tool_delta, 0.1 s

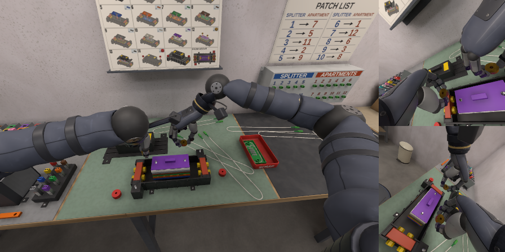R -18 386 392, 0 100 1, -99 0 -15, 17, tips 15 32 124, 23 64 125, 6 63 125, -10 43 56, -22 42 51. L -148 387 349, 0 100 0, 40 0 -92, 17, tips 15 -31 124, 23 -64 125, 6 -63 125, -10 -42 56, -22 -42 51. Base. Head -20 39. Camera 516, 0 63 78, 100 0 0

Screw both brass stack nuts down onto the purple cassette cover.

R530502502500501465485t502516495i499491497m500494498r500500501l501500500 L523521510500500496485t501485495i499508498m499507497r500499500l500500500 B500500500
